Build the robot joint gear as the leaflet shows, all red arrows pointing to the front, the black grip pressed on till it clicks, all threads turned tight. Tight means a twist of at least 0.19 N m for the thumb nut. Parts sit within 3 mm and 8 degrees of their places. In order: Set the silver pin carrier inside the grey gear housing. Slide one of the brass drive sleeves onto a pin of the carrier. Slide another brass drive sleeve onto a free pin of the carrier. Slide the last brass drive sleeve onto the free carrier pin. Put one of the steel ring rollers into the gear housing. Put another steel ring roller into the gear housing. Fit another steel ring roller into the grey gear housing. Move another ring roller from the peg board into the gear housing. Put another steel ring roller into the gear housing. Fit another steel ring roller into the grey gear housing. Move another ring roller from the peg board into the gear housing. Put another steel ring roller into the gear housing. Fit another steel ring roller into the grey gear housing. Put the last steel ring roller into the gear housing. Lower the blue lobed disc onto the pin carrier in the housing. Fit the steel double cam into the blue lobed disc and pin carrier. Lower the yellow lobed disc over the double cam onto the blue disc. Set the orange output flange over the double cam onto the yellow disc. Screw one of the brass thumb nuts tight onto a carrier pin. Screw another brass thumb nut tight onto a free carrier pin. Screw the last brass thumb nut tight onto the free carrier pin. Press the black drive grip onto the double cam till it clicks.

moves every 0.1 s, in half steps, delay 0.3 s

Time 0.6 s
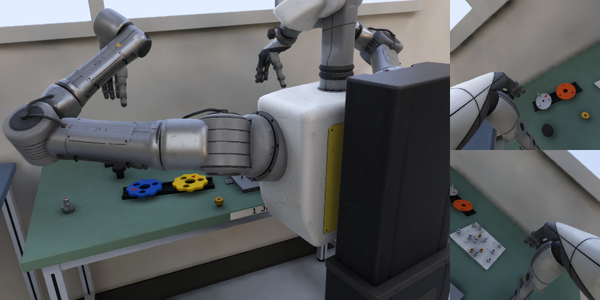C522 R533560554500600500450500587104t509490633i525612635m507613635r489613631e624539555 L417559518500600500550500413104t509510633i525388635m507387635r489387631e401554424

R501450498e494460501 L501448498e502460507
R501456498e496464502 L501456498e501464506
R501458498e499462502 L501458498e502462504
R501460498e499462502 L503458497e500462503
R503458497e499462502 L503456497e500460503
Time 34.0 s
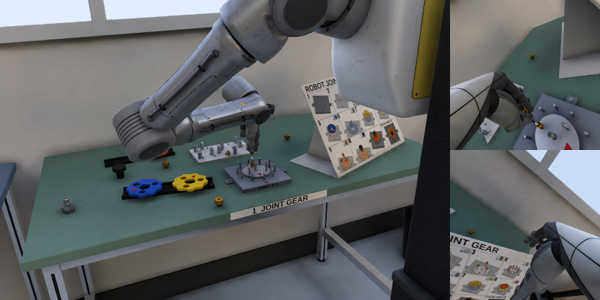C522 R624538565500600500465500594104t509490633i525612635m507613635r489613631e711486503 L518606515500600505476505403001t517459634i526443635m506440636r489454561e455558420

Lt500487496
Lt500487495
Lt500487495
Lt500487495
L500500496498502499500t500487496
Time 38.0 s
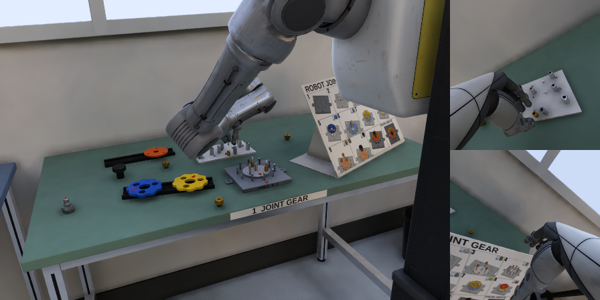C522 R624538565500600500465500594104t509490633i525612635m507613635r489613631e711486503 L496610549501600499567499426020t516468634i526431635m507431636r489457571e479565447

L499498497500500500500
hold
hold
L498512499t500498500i500501500m500503500
L497526498t501495500i500505500m500506500
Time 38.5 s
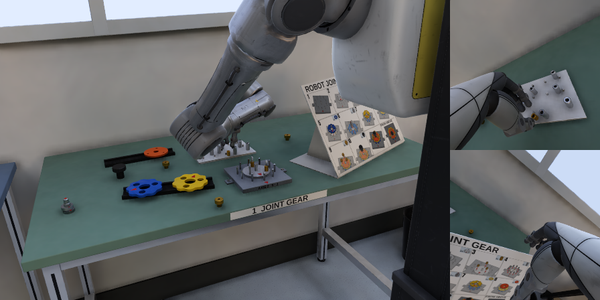C522 R624538565500600500465500594104t509490633i525612635m507613635r489613631e711486503 L496611549500600500568500427020t516468634i526431635m507431636r489457571e480566447

L497536498t501495500
L498536499t501495500i500505500m500506500
L499526497t501495500i500505500m500506500
L499512497t501495500i500505500m500506500
L499504497t500499500i500505500m500501499
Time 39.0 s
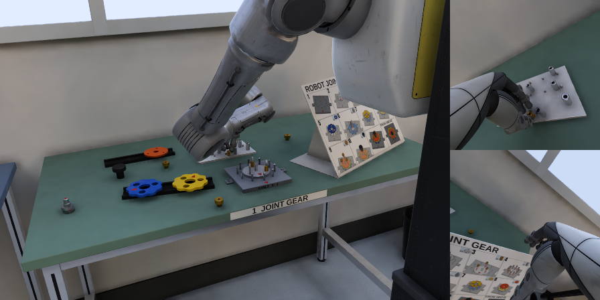C522 R624538565500600500465500594104t509490633i525612635m507613635r489613631e711486503 L495617550500600500568500427011t516463634i526435635m507437636r489457571e481567447

Lt500497499i499502500m500502499
Lt501491497i498503498m500504498r500500498
L499494497t501486495i498505497m499506497r500500497
L500468496t501490497i499505498m499504498r500500497
L502442489500506500500t501490497i499507498r500500497
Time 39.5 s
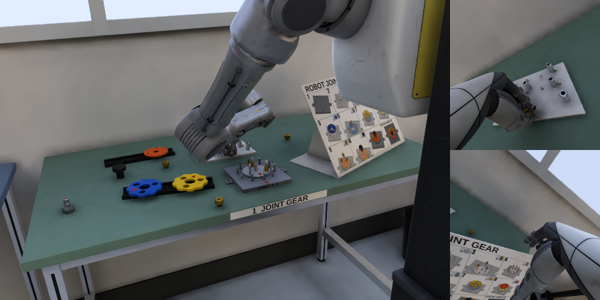C522 R624538565500600500465500594104t509490633i525612635m507613635r489613631e711486503 L495620550500600500568500427004t517460635i526439636m507442635r489457571e482568447

L510434462500532500500t500491497r500500497e445482471
L521442429500560500500t500490497i498509497m500503499r500500497e417478436
L528466403500578500500t500488496i498510496r500499497e408474412
L534486395500586500500t500488496m500503499r500499497e408464407
L533498395499590497500t500488495i497510496r500499497
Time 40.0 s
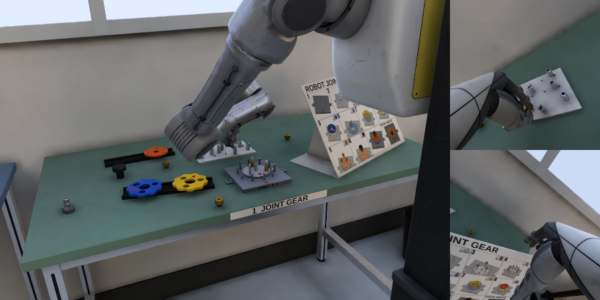C522 R624538565500600500465500594104t509490633i525612635m507613635r489613631e711486503 L497609545500600500556500417000t517458634i526438636m506444634r489457566e477566444

L535500396499592497500t500488496
L533500395502590497500t500488496i497511496m500501500r500499498
L531498398507588495500t500488496
L525500413508574493500t500488496r500498499
L519502432507556492500t500488496
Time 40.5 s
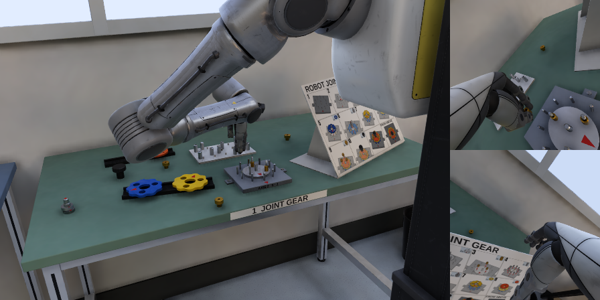C522 R624538565500600500465500594104t509490633i525612635m507613635r489613631e711486503 L506606519499600501481501402000t517457634i526438636m506446634r489455562e454556422

L510500462501532494500t499488496
Lt499488496
L499500497t499488496
Lt499493497i498510497m501498501
Lt499493497
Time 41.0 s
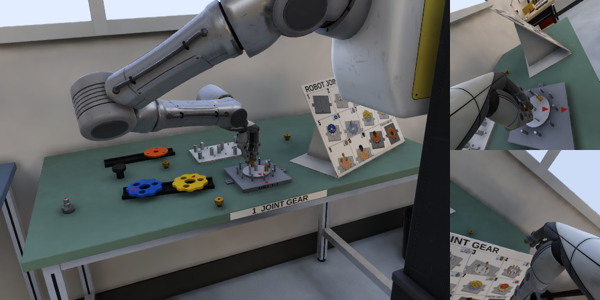C522 R623538564500600500465500594104t509490633i525612635m507613635r489613631e711487503 L511606502504600506437507423000t517457634i526438636m506446634r489453560e441539412

L499500497t498492498
L498504499t498492497
L500512500t499492497
L500518500t498492497
L501522498t498492497
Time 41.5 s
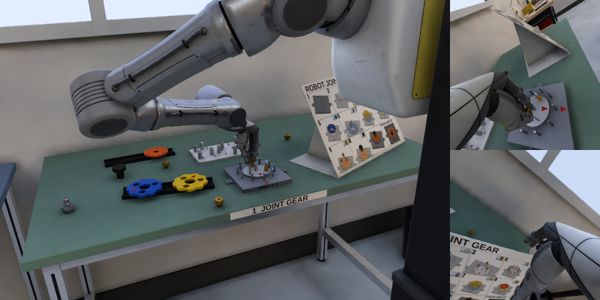C522 R623538565500600500465500594104t509490633i525612635m507613635r489613631e711487503 L511607502505600506437507423000t517458634i527439636m507445635r489453560e441539412

L499524497t498491497
L499524497t499490497
L501522498t499490497
L501512498t498491497
Lt498491497
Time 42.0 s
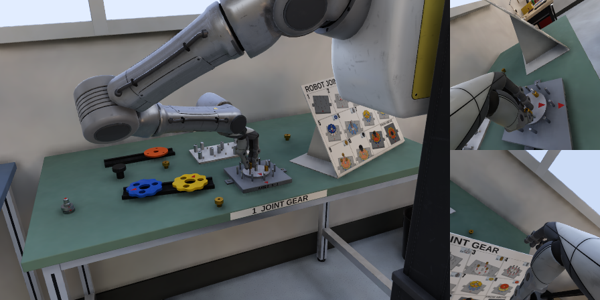C522 R623538565500600500465500594104t509490633i525612635m507613635r489613631e711487503 L510612502505600505437507423000t517458634i527439636m507445635r489453560e442541412

Lt498490497
Lt498491497
L501500498t499493498i498507498
L501504498t500498499i499502499m500499500
L501506498t500501500i500499500
L501506498
L501506498t500501500i500499500m500498501
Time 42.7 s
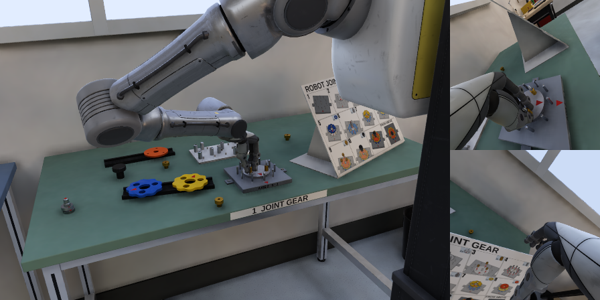C522 R623538565500600500465500594104t509490633i525612635m507613635r489613631e711487503 L510615502505600506437507423000t517458634i527439636m507445635r489453560e443543412

Li500499500m500497501
L499498497t500503500i500497500m500495501
L499494497t499507499i499494499m500488500r500501503
L501490498t498510500i499492500m500484500r500503506
L500470500t499506500i499495500m500490500r500503507
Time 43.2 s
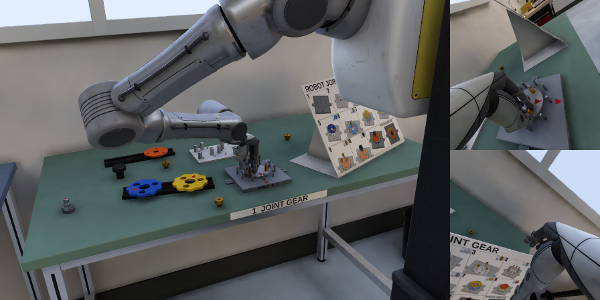C522 R623538565500600500465500594104t509490633i525612635m507613635r489613631e711487503 L511616503505600505437507423004t517460634i527437636m507444635r489453560e443544412

L498452508499500502500t499505501m500494501r500502507
L491452543495496504500m500500501
L483466581493494505500t500501500m500501500r500500503
L478480605493492505500t500499500
L479492612494492506500e520480602
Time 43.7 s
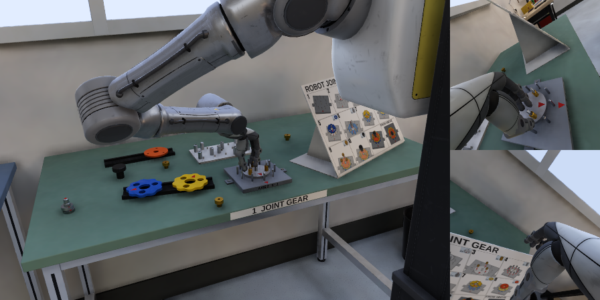C522 R624538565500600500465500594104t509490633i525612635m507613635r489613631e711487503 L510611503504600505437507423024t515469634i526429636m507429635r489457568e442541413

L479496612498492503500
L477496611500492500500
L475500606502490501500
L478504598502492501500
L485516570502494501500
